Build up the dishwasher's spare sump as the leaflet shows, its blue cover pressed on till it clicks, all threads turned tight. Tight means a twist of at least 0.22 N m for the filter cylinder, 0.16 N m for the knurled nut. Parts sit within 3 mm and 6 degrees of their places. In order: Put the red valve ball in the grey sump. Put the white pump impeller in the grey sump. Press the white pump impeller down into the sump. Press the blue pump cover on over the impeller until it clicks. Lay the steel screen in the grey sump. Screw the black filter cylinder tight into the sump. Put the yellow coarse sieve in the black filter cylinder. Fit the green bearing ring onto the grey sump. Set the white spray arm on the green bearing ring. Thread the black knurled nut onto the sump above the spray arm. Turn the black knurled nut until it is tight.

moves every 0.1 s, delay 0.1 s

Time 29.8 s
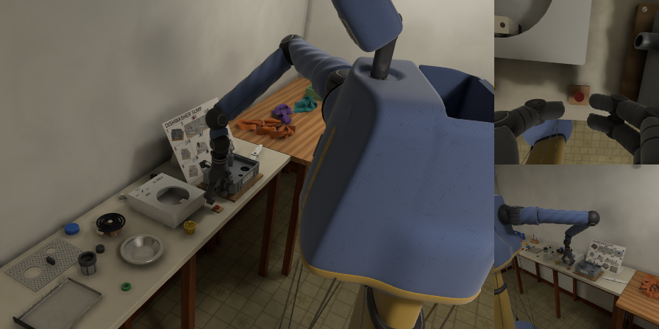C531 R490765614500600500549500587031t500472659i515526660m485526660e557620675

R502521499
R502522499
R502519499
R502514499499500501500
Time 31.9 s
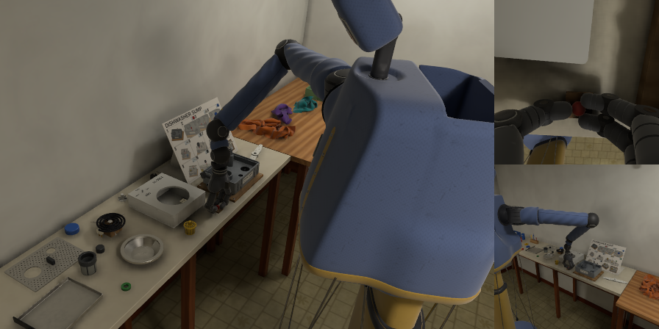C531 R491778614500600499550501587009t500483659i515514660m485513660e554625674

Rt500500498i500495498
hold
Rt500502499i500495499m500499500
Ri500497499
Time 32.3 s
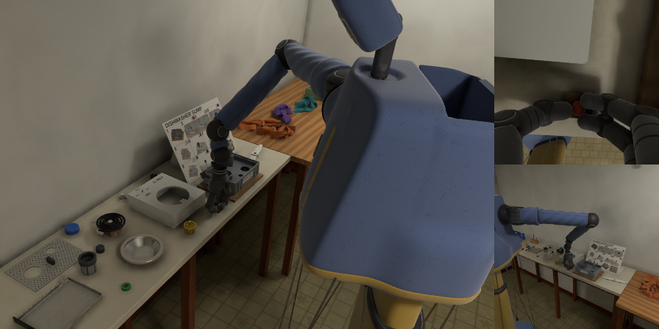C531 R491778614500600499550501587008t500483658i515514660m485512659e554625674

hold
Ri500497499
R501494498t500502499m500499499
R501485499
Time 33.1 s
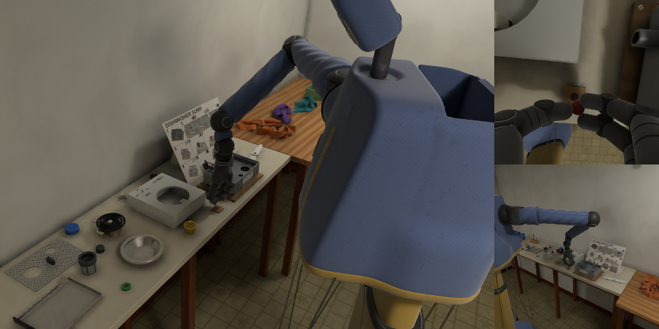C531 R492765616494600504548499588007t500484658i515513660m485512660e561621675

R522461538515496512500i500497499
R525471547512496506500t500502499m500497498
R526482553505496498500
R525491557497496491500i500497498
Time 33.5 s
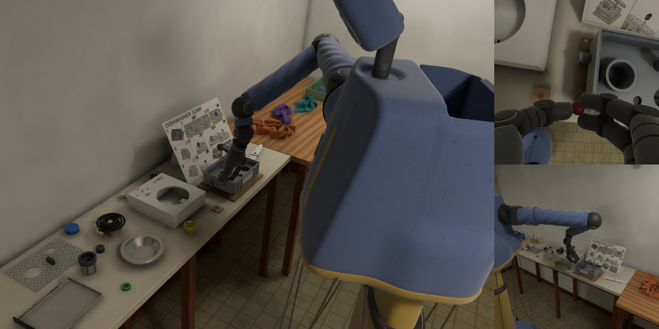C531 R501751634481596521543489590006t500484658i515513660m485512660e589617677

R523496556491497488500
R522498550488497488500e529501495
R518500540489497490500e517504497
R515504530492498494500e507500499
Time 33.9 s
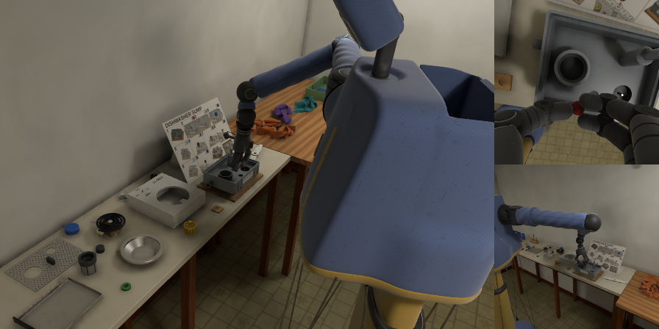C531 R511750657496600506537496593006t500483658i515512660m485512660e608616675

R510504518496499497500e501500499
Rt500501501e499500500
hold
Rt500501500
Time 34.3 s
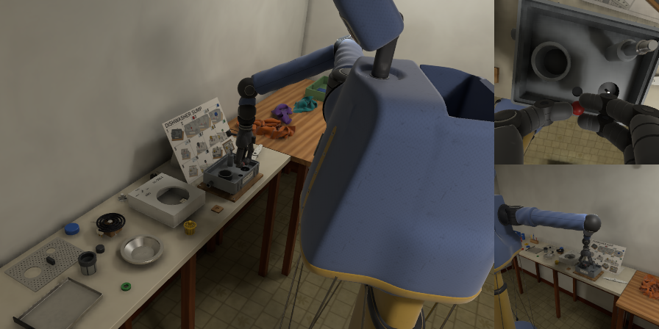C531 R515752663500600500535500594006t500483658i515512660m485512660e611617674

R501499499i500498499
R500504500500499500500
R499512500500498500500
R499518500500498500500
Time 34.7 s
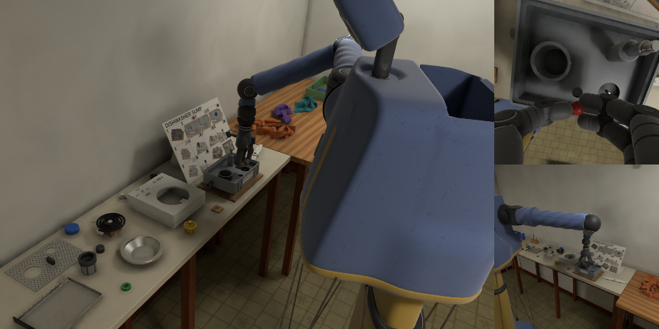C531 R514753663500600500534500594007t500483659i515512660m485512660e610616675

R499521499
R500521498t500502500
R501518499t500503499i500497498
R501512499m500497498
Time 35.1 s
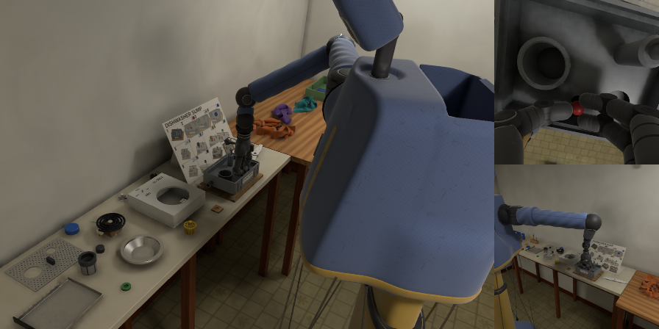C531 R514763664501600500533500594007t500483659i515512660m485512660e604616676

Rt500502499
Rm500497499
R501498499
hold
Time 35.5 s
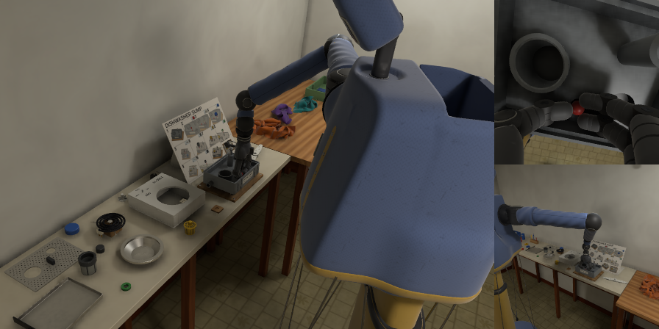C531 R514765664500600500533500594006t500483659i515512660m485512660e602617676

hold
Rt500501500i500498499m500498499
Ri500499500m500499500
Rt500499500i500501500m500501500
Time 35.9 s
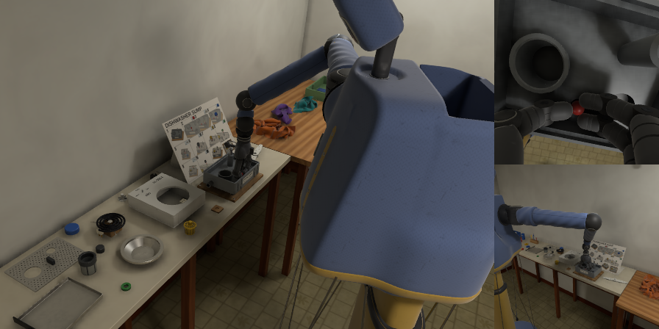C531 R514766664500600500533500594006t500483659i515512660m485512661e602617676

Rt500498500i500502500m500502500
Rt500496500i500504500m500504500
Rt500495500i500505500m500505500
Rt500498500i500505500m500505500
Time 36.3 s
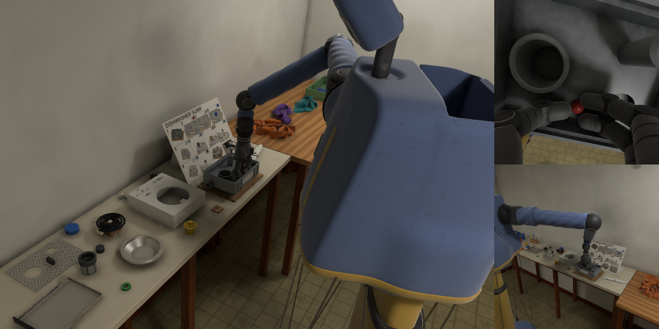C531 R514765664500600500533500594012t500481659i515515660m485515661e602617676

hold
hold
hold
R501497498
R501490498
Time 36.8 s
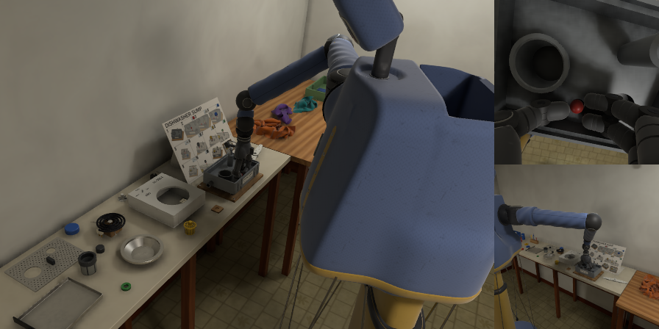C531 R514765664500600500533500594017t500479659i515519660m485519661e602617676

R501481499
R501472499
R501468498e514502497
R501469498
